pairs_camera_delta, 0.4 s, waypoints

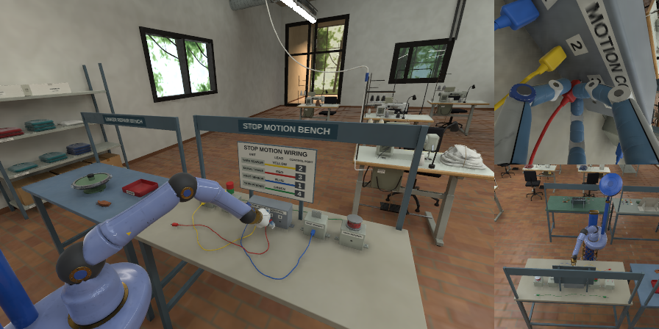R 111 285 1134, 44 30 85, 87 -37 -32, 11, tips 0 -17 145, 4 1 139, -16 10 146. Base. Camera 1604, -5 -93 -37

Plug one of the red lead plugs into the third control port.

position x=-5 y=+5 z=-10 rotation rx=+0.1 ry=+0.0 rz=-0.1 grip=-1 thumb thumb_x=+0 thumb_y=+0 thumb_z=+0 index index_x=+1 index_y=+0 index_z=+0 middle middle_x=+1 middle_y=-1 middle_z=-1 | base forward=-1 left=+0 turn_left=+0.0
